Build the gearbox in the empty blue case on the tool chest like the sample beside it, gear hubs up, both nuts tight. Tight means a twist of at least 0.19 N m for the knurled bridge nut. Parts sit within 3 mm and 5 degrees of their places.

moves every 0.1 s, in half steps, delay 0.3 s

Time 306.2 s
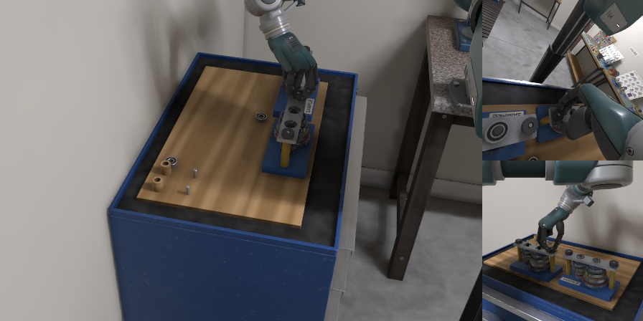C539 R538677533501600497566497425014t509532623i524563625m507559624r490540558l479540552e588608584

Rt511512497i498491498m500497499
R508498503t504504499i500497499m500499500r501500500
Rt500499500i500501500m500501500l500499501
R508498503t500499500i500501500m500502500
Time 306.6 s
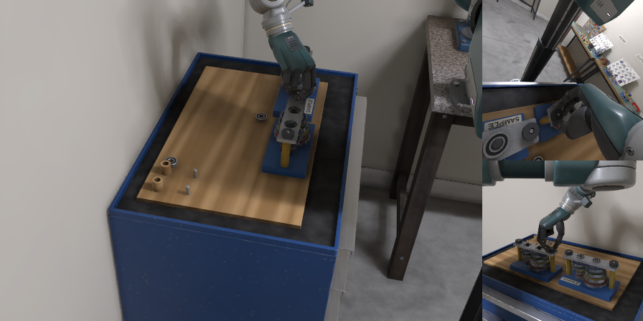C539 R537677533501600497559497419013t509533623i524564625m506558624r490541557l478541551e590608585

Rt507501501i499498500m500501501r499499510l501498509
Rt508506500i499496499m500498500r499499508l501498507
Rt508511498i499494498m500494498r499500504l501500503
Rt505513497m500492497r500500497l501500498
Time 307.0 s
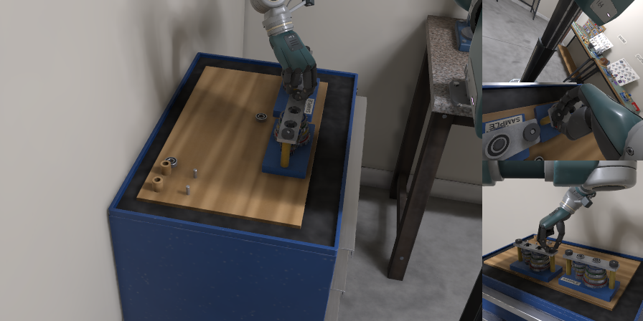C539 R538677534501600497558497419018t507530623i524565626m506561625r491541557l478541552e591608586

Rt504513497r500500497
Rt503513497r500500497l500500498
Rr500500497l500500498
hold
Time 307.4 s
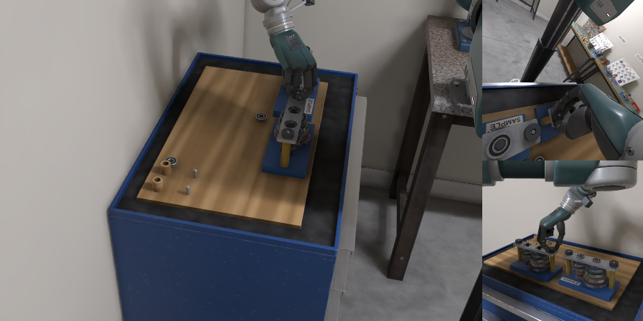C539 R538677534501600497558497419018t511530624i524564625m506561625r490541562l479540557e591608586

Rt503512497r500501497l500501498
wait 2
R504498498t503512497i500495499r500501498l500501498
R504494498
R504492498
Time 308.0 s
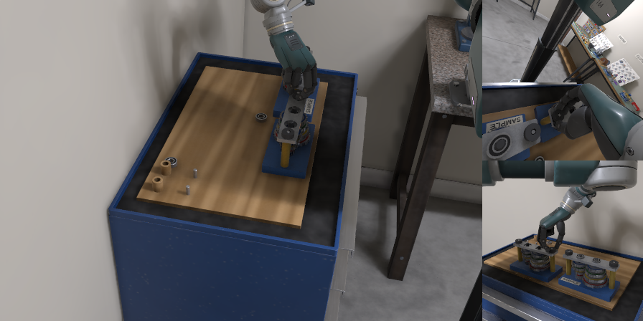C539 R538677534501600497558497419017t510530624i524564625m506561625r490541557l478541553e591608586

R504492498
hold
Rt502512497r499501500
hold
R504494498
hold
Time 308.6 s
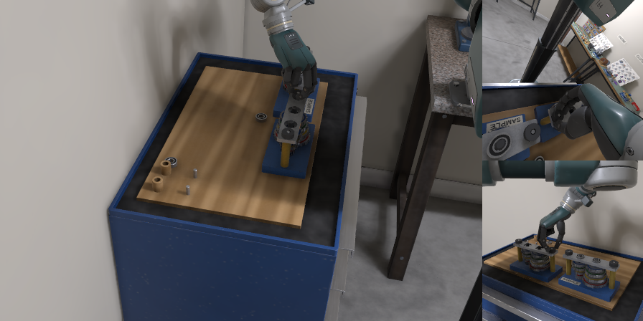C539 R538677534501600497558497419017t510531624i524564625m506562626r490543556l478541551e591608586

R504498498
R504504498
R504506498
R504508498
R504508498t501511497i499496499m500492496
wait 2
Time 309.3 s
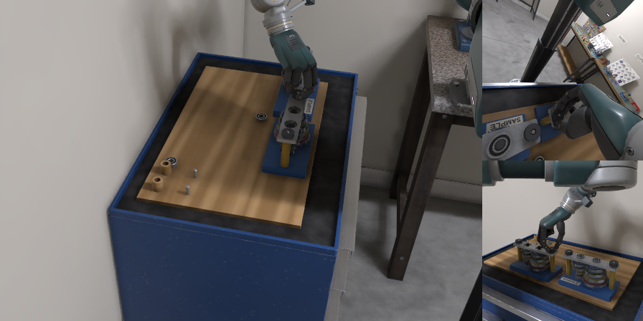C539 R538677534501600497558497419017t509531624i524564625m506561626r490543556l478541551e591608586

R504502500t501506499i500498500m500496499
R504498500t501500500i501500500m500500501
R504496500t501499500i500501500m500501500
R504498498502498498500t501498500i500502500m500501500
R502498498507498488500t501498500i499502500m500502499
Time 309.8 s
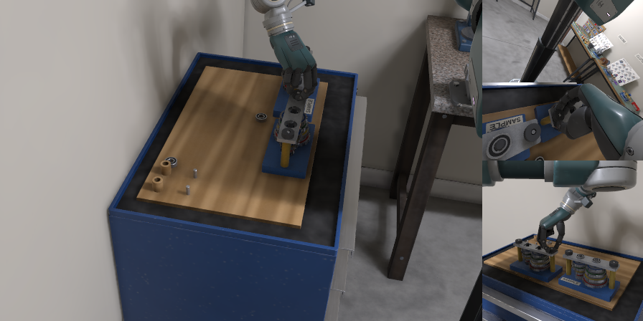C539 R538677534501600497558497419017t508531624i524564625m506561625r490543556l478541551e591609586

R500498496512498477500t501500500i499500500m500499500
R498498496512498469500t501495500i500505500m500505500r500500501l500500501e444496472
R496500496512498471500t503496500i500503499m500506499r500500503l500500503
R498500496509498481500t505496500i500503500m501507499r500499503l500499503
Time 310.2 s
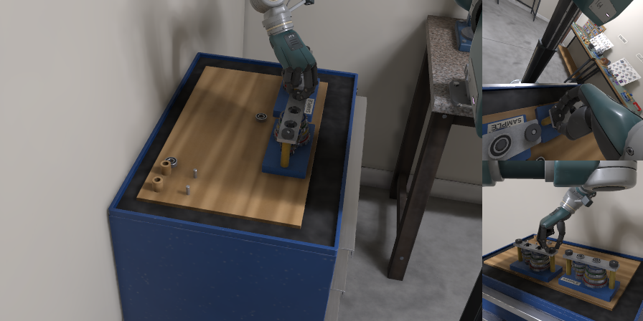C539 R538677534504600499558496419022t508528624i525566626m506564626r490543556l478541551e589608585

R502498496m501502500r500498507l501498506
Rt503500500r500499504l501499503
Rr500500504l500500503
Rr500500502l500500502
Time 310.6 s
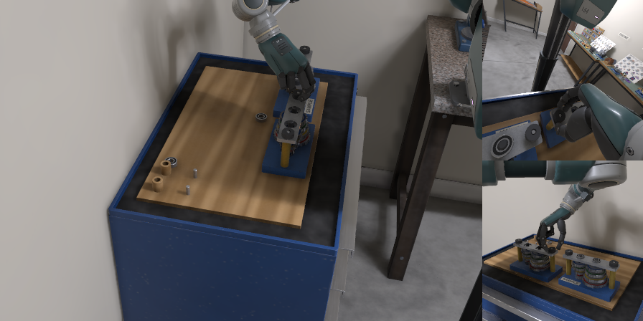C539 R538677534523597506558491419030t511524624i524569625m506570625r490542558l478541553e580608580

R502500498r500500502
Rt501502501i500496500m500497500r500499503l501499502
Rt501507501i500491500m500491500
Rt501511500i500488500m500488500
